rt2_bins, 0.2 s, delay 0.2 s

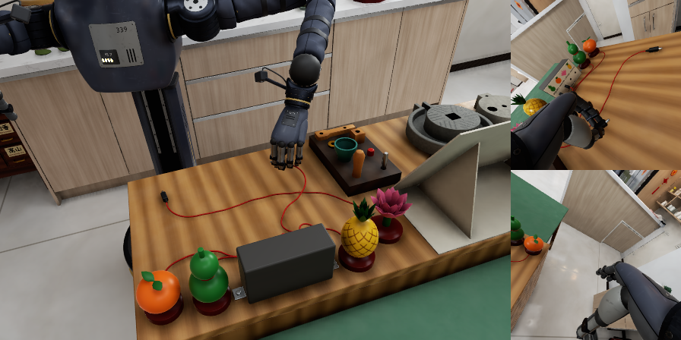R 558 -88 298, 0 0 -100, 100 0 0, 96, tips 15 -12 123, 21 106 124, 4 106 125, -13 107 122, -28 104 102. L 385 416 63, -4 -7 -100, -93 37 1, 7, tips 15 -35 124, 21 -58 125, 4 -57 126, -13 -51 122, -28 -53 109. Base. Camera 1112 387 629, -78 -4 -63, 1 100 -7

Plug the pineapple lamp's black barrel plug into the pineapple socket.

0 128 128 128 128 128 128 0 128 128 128 128 128 128 128 128 128 128 128 128 128 128 128 145 119 129 128 128 168 255 128 128 128 128 128 128 128 128 128 128 128 128 128 128 128 128 128 128
